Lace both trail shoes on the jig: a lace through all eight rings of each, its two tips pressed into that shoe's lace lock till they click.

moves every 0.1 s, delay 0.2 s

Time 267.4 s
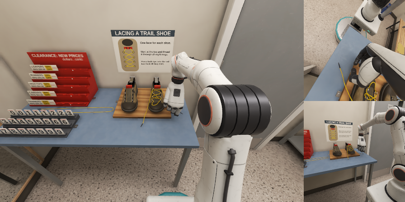C540 R540631397502590544468543415003t524548655i525585657m509561605r486557594l470556584e543546297

R510504510488520510500
R506511510481510505500
R502517509479503502500
R501520508479500501500
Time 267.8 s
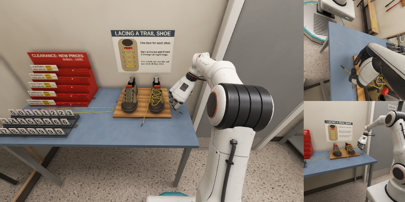C540 R546632401500595530430522432003t524548655i525585657m509561605r486557594l470556584e549554310

R500521507481499500500
R499524504489500499500
R499525501
R499514499
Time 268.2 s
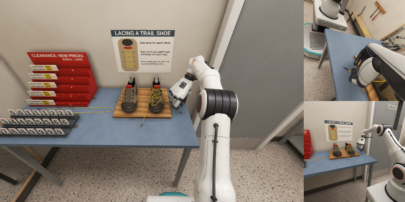C540 R546641403499600501428500430003t524548655i525585657m509561605r486557594l470556584e551571328

R500505499500499500500
hold
hold
hold
